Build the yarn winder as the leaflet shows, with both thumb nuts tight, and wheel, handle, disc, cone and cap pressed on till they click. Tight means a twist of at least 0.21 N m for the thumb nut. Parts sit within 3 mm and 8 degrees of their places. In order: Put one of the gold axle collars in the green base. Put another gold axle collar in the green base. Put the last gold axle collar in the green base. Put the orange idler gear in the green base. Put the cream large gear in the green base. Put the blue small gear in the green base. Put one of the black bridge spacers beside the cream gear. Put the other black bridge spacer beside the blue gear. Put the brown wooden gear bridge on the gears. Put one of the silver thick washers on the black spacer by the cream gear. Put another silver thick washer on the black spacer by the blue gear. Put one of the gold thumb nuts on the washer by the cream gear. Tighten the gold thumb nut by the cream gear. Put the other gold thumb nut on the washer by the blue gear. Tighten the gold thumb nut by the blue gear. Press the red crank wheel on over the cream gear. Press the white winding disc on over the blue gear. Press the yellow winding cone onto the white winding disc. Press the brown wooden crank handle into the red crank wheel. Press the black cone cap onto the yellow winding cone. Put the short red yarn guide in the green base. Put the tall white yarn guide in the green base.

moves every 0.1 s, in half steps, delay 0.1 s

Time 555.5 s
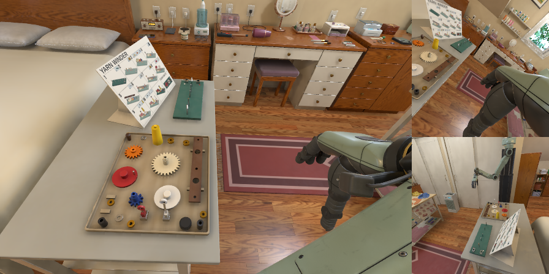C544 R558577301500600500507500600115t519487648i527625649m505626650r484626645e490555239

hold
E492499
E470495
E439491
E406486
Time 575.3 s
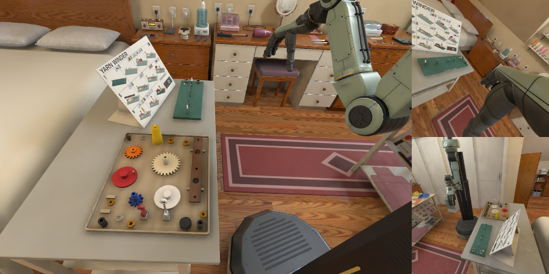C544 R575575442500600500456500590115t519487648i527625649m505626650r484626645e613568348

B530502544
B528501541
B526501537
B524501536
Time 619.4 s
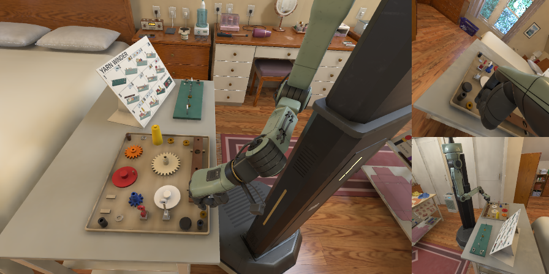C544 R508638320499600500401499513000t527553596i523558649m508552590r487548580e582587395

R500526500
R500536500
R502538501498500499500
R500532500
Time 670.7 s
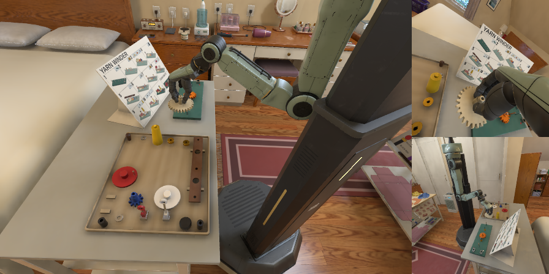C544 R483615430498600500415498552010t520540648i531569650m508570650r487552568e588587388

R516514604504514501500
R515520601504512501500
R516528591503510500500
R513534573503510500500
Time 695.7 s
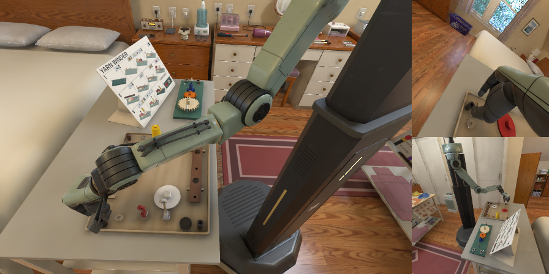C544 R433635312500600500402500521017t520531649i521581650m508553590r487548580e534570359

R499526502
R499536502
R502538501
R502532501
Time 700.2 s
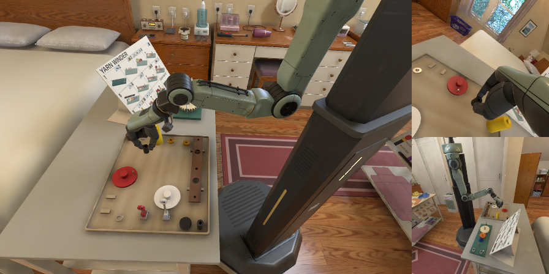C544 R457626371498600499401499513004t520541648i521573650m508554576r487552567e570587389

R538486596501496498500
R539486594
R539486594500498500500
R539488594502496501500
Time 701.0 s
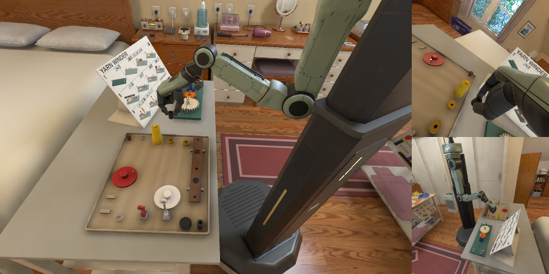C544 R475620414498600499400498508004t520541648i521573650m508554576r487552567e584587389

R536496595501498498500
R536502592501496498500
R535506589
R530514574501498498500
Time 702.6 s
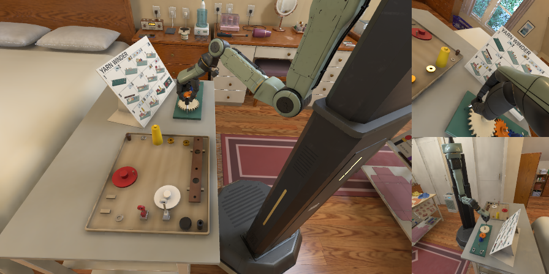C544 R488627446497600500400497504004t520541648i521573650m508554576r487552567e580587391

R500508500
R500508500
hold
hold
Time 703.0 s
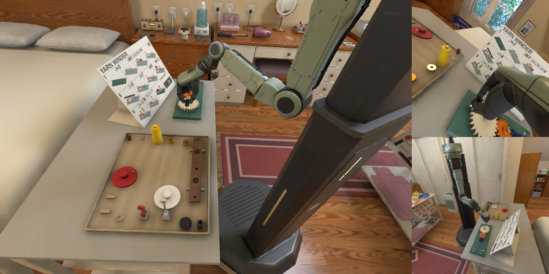C544 R488629446497600499400497504004t520541648i521573650m508554576r487552567e580587390

hold
R500512500
R500524500
R500532500
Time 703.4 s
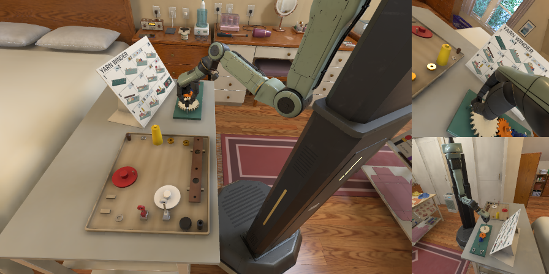C544 R488631446497600499400497504004t520541648i521573650m508554576r487552567e580587390

R500536500
R500538500
R500534500
R500528500
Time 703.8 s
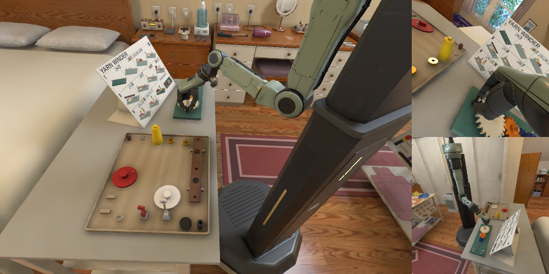C544 R488639446498600499400498504004t520541648i521573650m508554576r487552567e581587390

R500522500
hold
R500502500
hold
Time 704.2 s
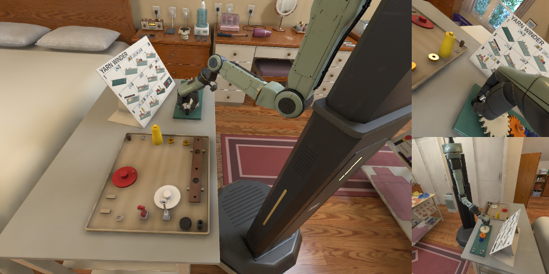C544 R488643446497600499400497504004t520541648i521573650m508554576r487552567e581587390

hold
Rt500506498i501494498
Rt500499500i500499500
Ri500501500
hold
Rt500499500i500501500
Ri500501500
Rt500495500i499504500
Rt500496500
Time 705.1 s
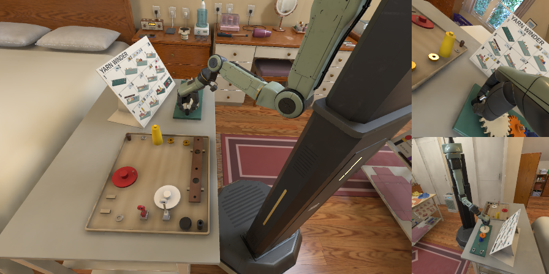C544 R488643446497600500400497504007t520539648i521576650m508554576r487552567e581587390

Rt500496500m500500502r500499503
Rt500498500m500497505r500497507
R500490500t500497500i500502500m500499508r500497508
R500474500m500500505r500498508
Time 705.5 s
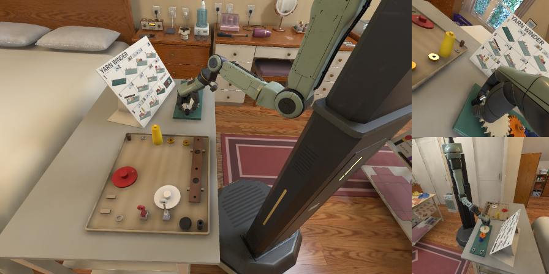C544 R488643446497600500400497504013t520534648i520579650m508553578r487550570e581587390

R499462492500498500500m500500503
R495458478m500500503r500500504
R490462458498494499500t500499500
R485470436498492499500m500500503
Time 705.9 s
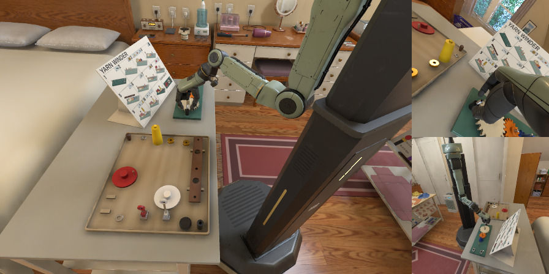C544 R487635443497600500400497503015t519532648i520581650m508552584r487548578e582587389

R482476418500490500500m499500503
R484482406500488500500
R485486399500486500500m500500503
R487490396498486499500m500501502
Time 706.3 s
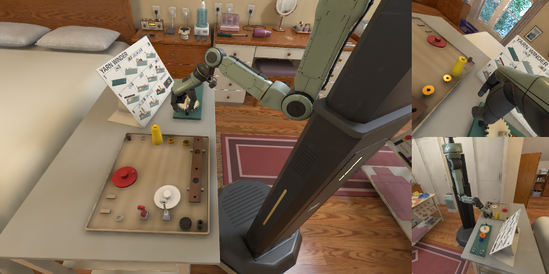C544 R484630426498600500400498495016t519531648i520581650m508552587r487548580e586587387

R492492397497486500500
R494494397497486500500
R496496395497488500500
R500498396499488502500
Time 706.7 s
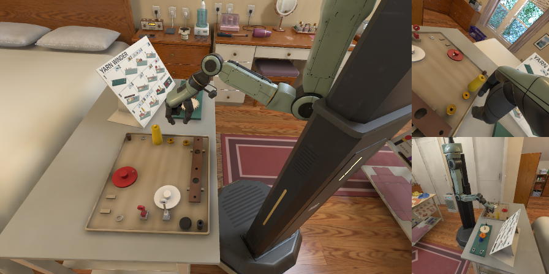C544 R482628403499600500401499485016t519531648i520581650m508552589r487548580e592586387

R506500396499486502500
R509500395497484500500
R511502395497486500500
R513504396498486499500
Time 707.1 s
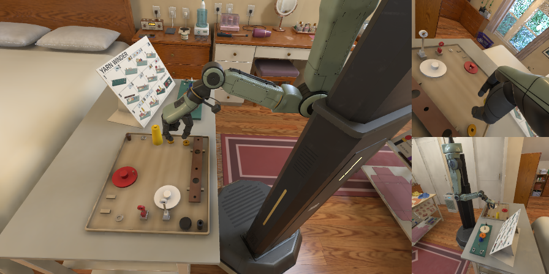C544 R483627380499600500403499475016t519531648i520581650m508552589r487548580e596586390

R517504397498486499500
R522504399497486500500
R526506400497486500500
R529508399498486499500
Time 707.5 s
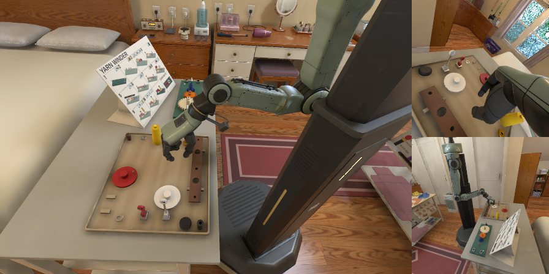C544 R486628357499600500406499465016t519531648i520581650m508552589r487548580e595586395

R532508399498486499500
R535510402498486499500
R538510404498486499500
R538512407498488499500
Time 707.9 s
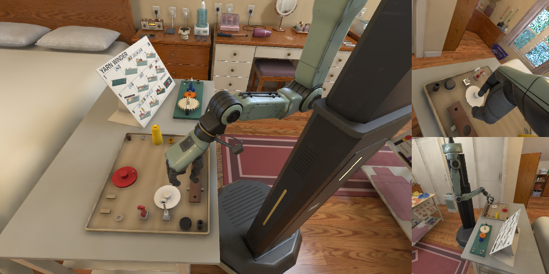C544 R494630335499600501410500456016t519531648i520581650m508552589r487548580e590586398

R539514415497488497500
R534514427496490499500
R527514445497492500500
R519514461498494499500
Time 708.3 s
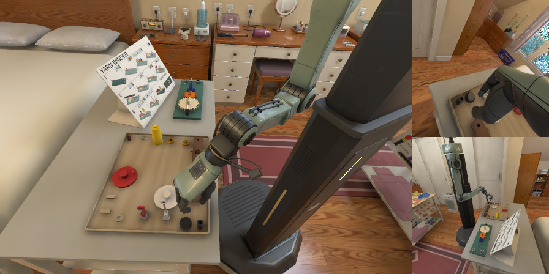C544 R502633316500600500414500448016t519531648i520581650m508552589r487548580e585587397

R511512478
hold
hold
hold
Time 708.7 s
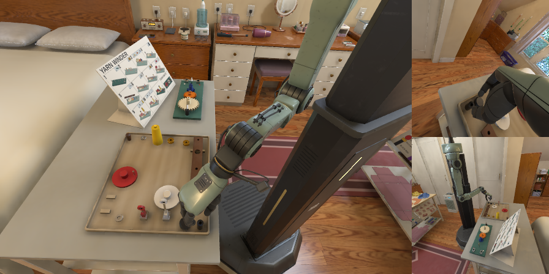C544 R505635311500600500416500446016t519531648i520581650m508552589r487548580e584587395

R500512500
R500526500
R502536501
R502540501
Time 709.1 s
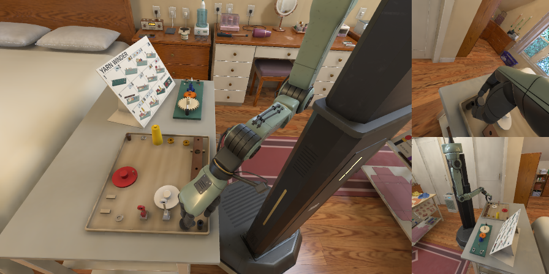C544 R505638311500600500416500446016t519531648i520581650m508552589r487548580e584587396

R500534500
R500524500
hold
hold
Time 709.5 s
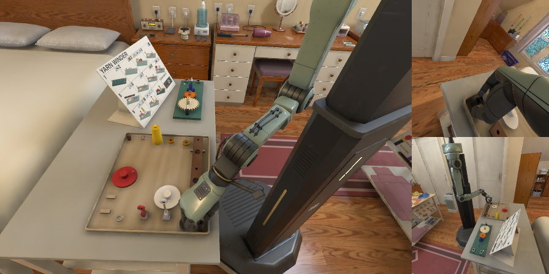C544 R505645311500600500416500446016t519531648i520581650m508552589r487549580e584587396

R500500500
Rt500502500i500496500
Rt500504500i500495500
Ri500495500
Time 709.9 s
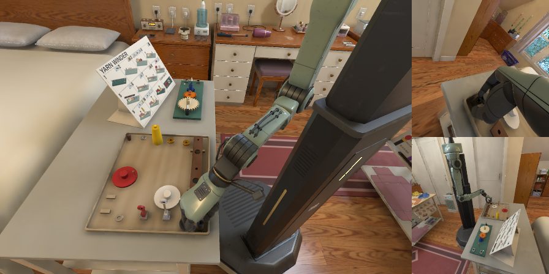C544 R505645311500600500416500446015t519532648i520580650m508552589r487548580e584587396

Rt500503500i501495500
Rt500503500i501495500
Ri501495500
Rt500503500i500495500
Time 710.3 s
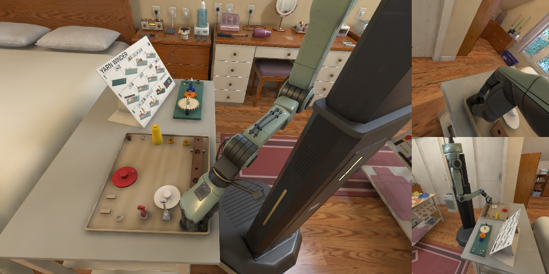C544 R505645311500600500416500446008t520536648i521573650m508553589r487548580e584587396

Rt500499500i500499500
Rt500504499i500495498m500500499r500500499
Rt501509498i502491497m500500496r500500496
Rt501513497i502488496
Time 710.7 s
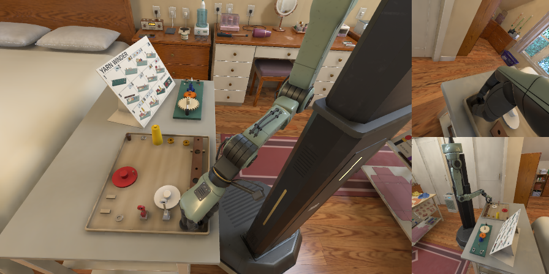C544 R505645311500600500416500446006t519536648i521571650m508553589r487549579e584587396

Ri502490497m500500496r500500496
R500496500t501512497i501488497m500500496r500500497
R500490500t502512497m500500496r500500497
R500482500i502488496m500500496r500500497
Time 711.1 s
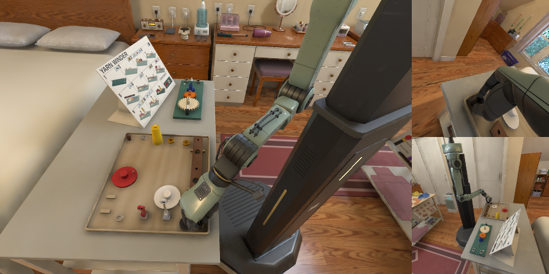C544 R505645311500600500416500446004t519538648i521570650m508553583r487549574e584587396

R500476500m500500496r500501497
R500472500
R500472500i501489496m500500497r500501497
R500478500m500501497r500501497
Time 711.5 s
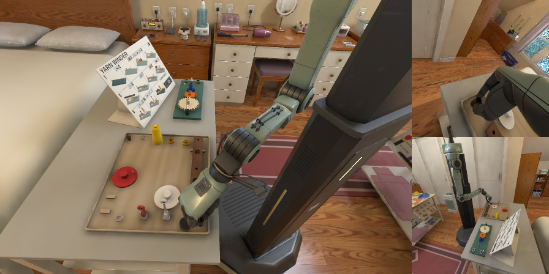C544 R505639311500600500416500446005t519538648i522570650m508553579r487550571e584587396

hold
hold
Rm500500499r500502499
hold
R495498509
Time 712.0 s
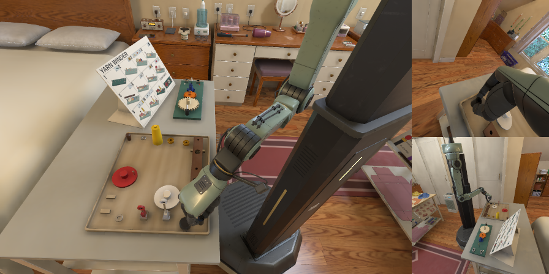C544 R505637311500600500416500446005t519538648i521570650m508554576r487551568e584587396

R488496524500502500500
R480496543500506500500
R474494559500510500500
R467490574500512500500
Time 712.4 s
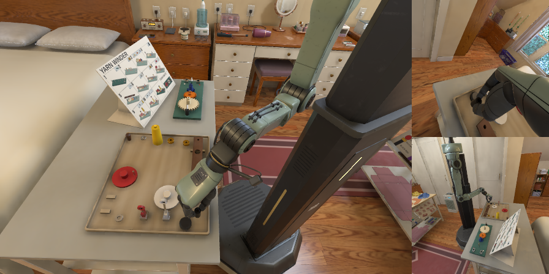C544 R502637318500600500414500449005t519538648i521570650m508554576r487552567e586587397

R463490586502514501500
R462490593502514501500
R464490597502514501500
R464488600502516501500
